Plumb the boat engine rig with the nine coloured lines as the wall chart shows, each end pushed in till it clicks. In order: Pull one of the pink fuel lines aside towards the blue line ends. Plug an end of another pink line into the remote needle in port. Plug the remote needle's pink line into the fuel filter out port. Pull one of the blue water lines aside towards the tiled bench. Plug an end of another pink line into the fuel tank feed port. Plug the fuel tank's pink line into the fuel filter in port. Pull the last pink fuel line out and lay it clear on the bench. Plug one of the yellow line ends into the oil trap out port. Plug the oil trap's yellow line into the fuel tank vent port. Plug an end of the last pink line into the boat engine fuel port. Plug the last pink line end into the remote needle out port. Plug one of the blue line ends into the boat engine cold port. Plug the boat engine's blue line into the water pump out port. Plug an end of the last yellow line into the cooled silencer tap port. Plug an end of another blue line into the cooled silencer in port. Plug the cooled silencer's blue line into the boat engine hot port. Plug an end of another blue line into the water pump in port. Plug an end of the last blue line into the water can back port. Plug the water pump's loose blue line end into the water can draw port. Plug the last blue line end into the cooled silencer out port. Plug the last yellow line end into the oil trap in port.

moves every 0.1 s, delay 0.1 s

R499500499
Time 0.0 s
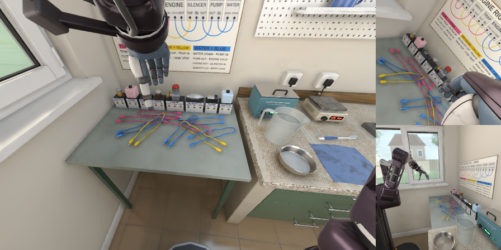C543 R480533315500600500483500599081t513490603i518589604m503590605r489590602l476588586e551484277 E490543

B503501501
B512505504
R498500501 B525509509
B537514513
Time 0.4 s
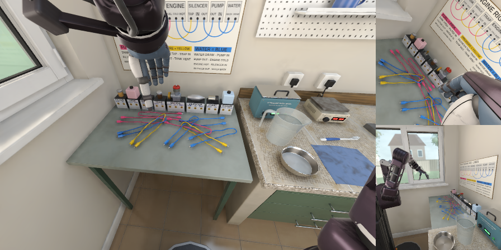C543 R480533315499600500483500599081t513490603i518589604m503590605r489590602l476588586e551484277 E490543

B546518516
B553521518
B558522519
B560523520
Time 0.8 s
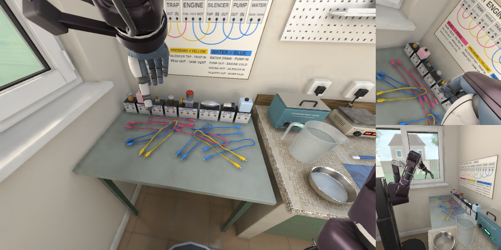C543 R480533315500600500483500599081t513490603i518589604m503590605r489590602l476588586e551484277 E490543

B558523520
B554521519
B548518517
B539515514
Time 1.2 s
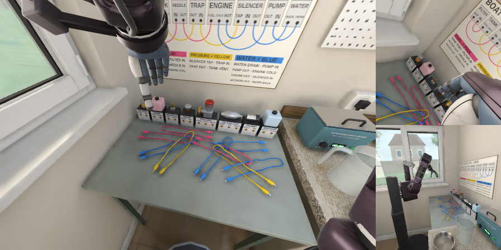C543 R480533315500600499483501599081t513490603i518589604m503590605r489590602l476588586e552484276 E490543

B529511510
B516506506
hold
hold
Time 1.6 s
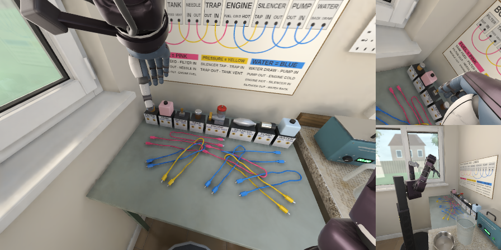C543 R480533314500600499483501599081t513490603i518589604m503590605r489590602l476588586e552484275 E490543

hold
hold
hold
hold
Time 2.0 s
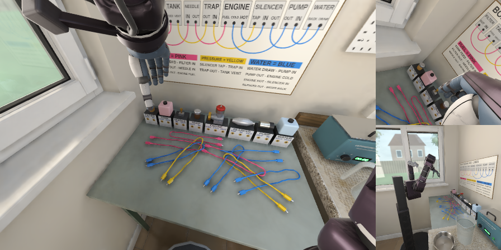C543 R480533315500600500483500599081t513490603i518589604m503590605r489590602l476588586e551484277 E490543

hold
hold
E497505
E486523
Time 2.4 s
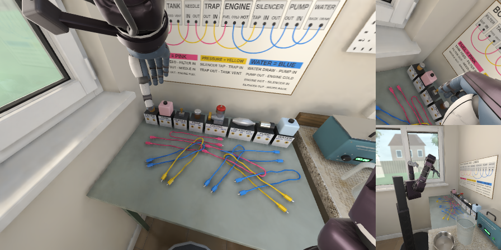C543 R480533315500600500483500599081t513490603i518589604m503590605r489590602l476588586e551484277 E490543

E472545
E465555
E472545
hold
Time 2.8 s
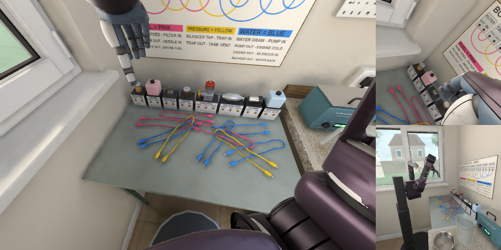C554 R470530315500600500471500596081t513490603i518589604m503590605r489590602l476588586e545481286 E483554

hold
hold
hold
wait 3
R498502502500501501500
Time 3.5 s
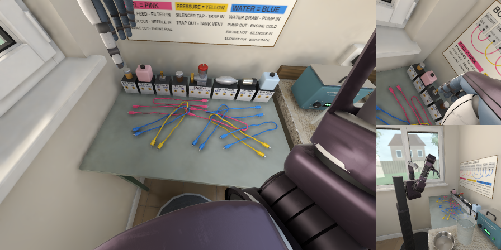C556 R468529315500600500469500595081t513490603i518589604m503590605r489590602l476588586e544480287 E482556

R494508509498502503500
R489519520496505505500e493512522
R484532531493508508500e489521534
R481545538491511510500e487529542
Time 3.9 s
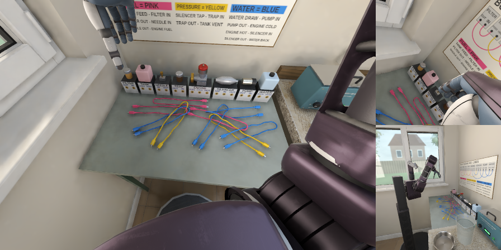C556 R465536322493600495475503597081t513490603i518589604m503590605r489590602l476588586e541484295 E482556

R480557541490514512500e486537546
R481565539489514512500e486543545
R484569534489514511500e488547542
R488568526490513510500e490546535
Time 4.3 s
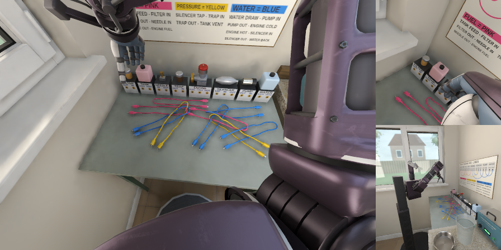C556 R458557335478596484490514598081t513490603i518589604m503590605r489590602l476588586e537496308 E482556

R491560517491512508500e492541527
R494547510493509506500e495533519
R497528505496505503500
R498512501
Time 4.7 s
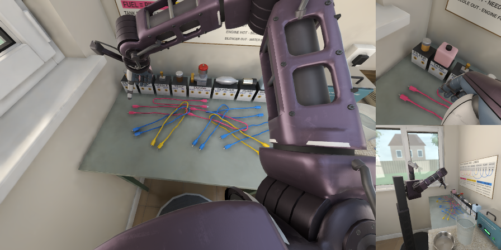C556 R454580342466591476502526596081t513490603i518589604m503590605r489590602l476588586e533514320 E482556

hold
hold
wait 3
R499499498
R499498497
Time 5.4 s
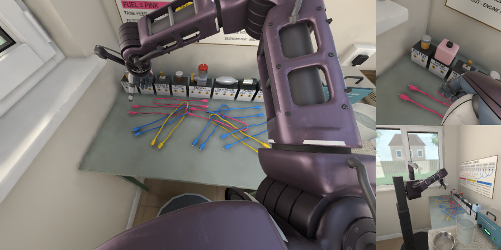C556 R454581342465591476503526596081t513490603i518589604m503590605r489590602l476588586e533515321 E482556

hold
hold
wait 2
Ri499500500m500494500r500499500
Ri498500500m500472495r500483501l501493503
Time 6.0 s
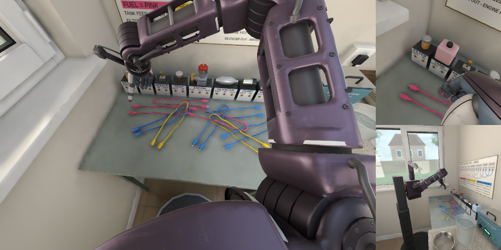C556 R454580342465591476503526596081t513490603i518589604m503589605r489590602l476588586e533514321 E482556

Ri496500500m501453477r501456489l503469505
Ri496500500m502458464r502448464l506449488
Rm502478468r502466456l505456464
Rm501494482r501489470l504480461
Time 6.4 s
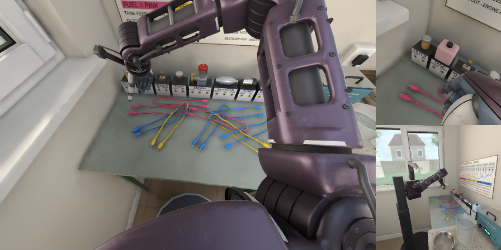C556 R454580342465591476503526596064t513490603i514589604m504543583r490544589l478553589e533514321 E482556

Rm500498494l500498478
Rm500500495l500501493
R500503501501502500500t500505501i500495501r500500496l500500498
R502517511504508499500t500510499i500489496m500500498
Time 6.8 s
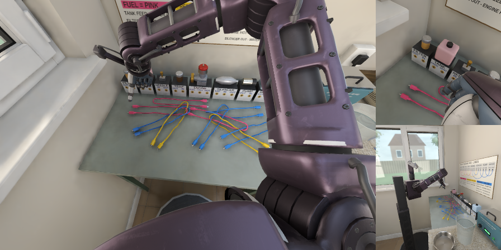C556 R454580342465591476503526596060t513490603i513587604m505537563r491533559l482533551e533514321 E482556

R503533522506514497500t500513494i500488491
R504542529507518496500t500513488i500491487
R504541529507518495500t500511488i500492489e478527508
R505538526507517495500t501511493i501490495e482534509
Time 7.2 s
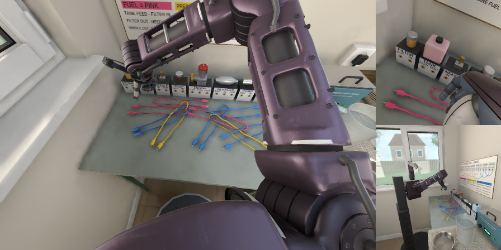C556 R456593351466593490522518596035t513507596i513571595m505536563r491533555l482533550e526522323 E482556

R504535524507516496500t501510497i501489498e485539509
R503532522506515496500t501510499i501488500e484534505
R503529520505514496500t501510499i502488500e481529502
R503527518504513495500i501495500
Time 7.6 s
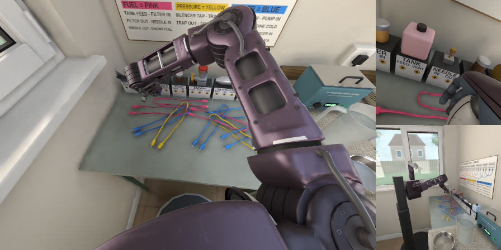C556 R457607362471596504543509590015t514519591i514557592m505536563r491533555l482533550e519535325 E482556

R503526518504512496500i500496500
R502526518504512496500t500504500i500499500
R502524517503511496500t500502498i502491496m500500499r500501499l500500499
R501516510502507497500t500499500i500498500m500501500r500501500l501500500
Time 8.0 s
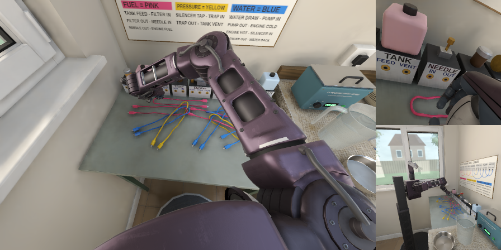C556 R459618370478597513558502581006t515526590i515552592m505536562r491533555l482533550e511546324 E482556

Rt500501499i500497499m500501500
Rt502514494i502489494m500500498r500500499l500500499
Rt500502501i500502501m500499500r500500501l499500500
Ri499506503m500500501r500500501l500500501
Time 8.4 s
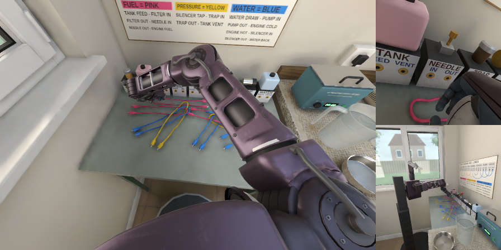C556 R459621372481597515561500579000t515530588i516545589m505537562r492534555l482533550e509548324 E482556

R497505502t499496503i499507503r500500501l500500501
R491514506
R489520507e486528494
R490520505e490530494
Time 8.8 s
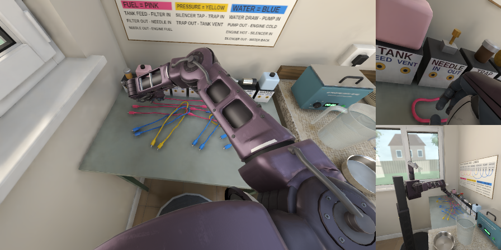C556 R457625373481597515561500579002t515529591i515550591m505537562r492534556l482533551e506553322 E482556

R495517503e494524495
R498515501e495519496
R500510499e498511498
R500505498e501505499
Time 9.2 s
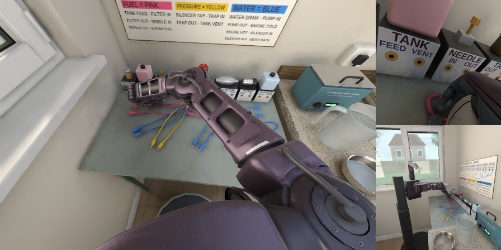C556 R455631375481597515561500579002t515529590i515550591m505537562r492534556l482533551e504561320 E482556

hold
hold
Rt499498501
Rt499505501i500496501
R500502499
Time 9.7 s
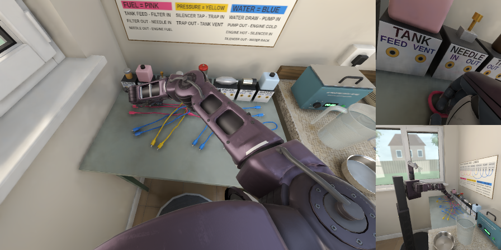C556 R455632375480597515561500579002t515529590i515550591m505537562r492534556l482533551e504561321 E482556

R500503500i500495500
Rt500503500i501495500
Rt500503500
Rt500499500i500499500
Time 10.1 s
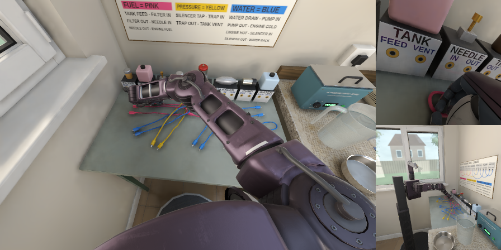C556 R455631375480597515561500579000t515532591i516546592m505537562r492534556l482533551e504561321 E482556

Rt501508495i502491494m500500499r500500499l501500499
Rt502516489i503484488m500500497r500500497l501500498
Rt504522484i505479483
Rm500500497l501500498
Rm500500497r500500498l501500498
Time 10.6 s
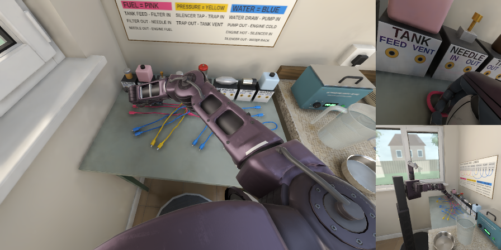C556 R455632375481597515561500579000t515533590i516545591m505537560r492534553l482533549e504561321 E482556

Ri505480484r500500498
Rm500500497r500500498l500500498
Rr500500498l500500498
R500502498m500500498r500500498
R500499498m500500498r500500498l500500498e502502502
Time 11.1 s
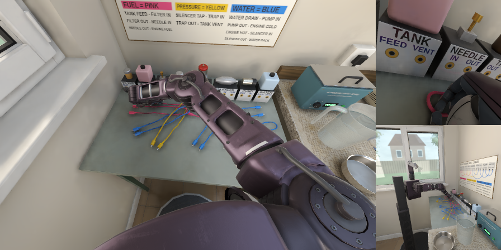C556 R455632375481597515561500579000t515533590i516546591m505537555r492534550l482533545e504561321 E482556

R500493498m500500498r500501498
R500486498m500501498l500501499
R499478499t503520486i505481485r500501499l500501499
R500472499t502516490i503484489m500501499r500501498l500501499
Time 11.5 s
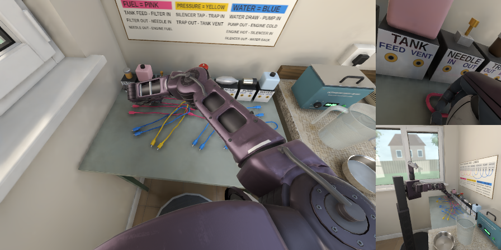C556 R455627375480597515561500579000t515533590i516546592m505538553r492535548l482534544e506558322 E482556

R500470499t501511494i502488493m500500499l500501499
R500479499i502489493
R499490499r499501499
hold
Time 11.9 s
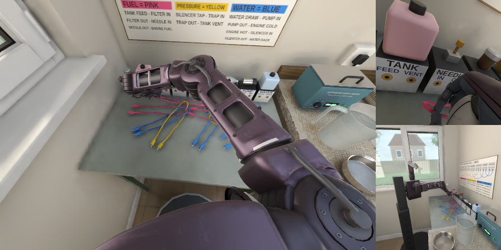C556 R456619375480597515561500579000t515532591i517545592m505538552r492535547l482535543e508553323 E482556

Rr500501500
R500500499
Rm500500501
hold
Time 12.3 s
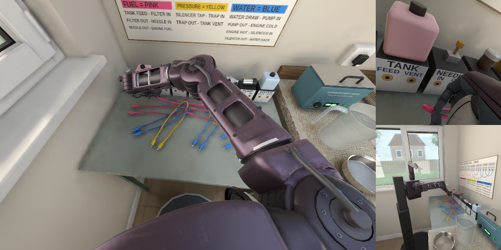C556 R455619375480597515561500579000t515532591i517545592m505538552r492536547l482535543e508553323 E482556

R501500499
hold
hold
hold
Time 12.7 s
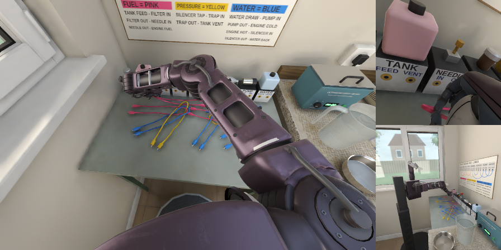C556 R456619375481597515561500579000t515532591i517545592m505538553r492536547l482535543e508553323 E482556

R501478492501492501500
R503457484503483503500
R505443479503479505500t501512493i502488492
R505444479502480505500t501515491i502486490e538451503
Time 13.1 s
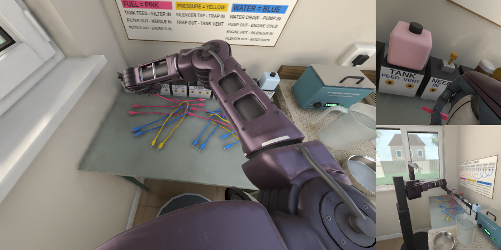C556 R457606370474596514546499589000t515533591i516545592m505538553r492536547l482535543e519542326 E482556

R504445481501484504500t502517489i503484488e531454498
R503447483501487503500t503519487i504482486e526460495
R502450484500491502500t503520485i505480484e519463492
R502451486500495501500t503522483i505479482e512461488
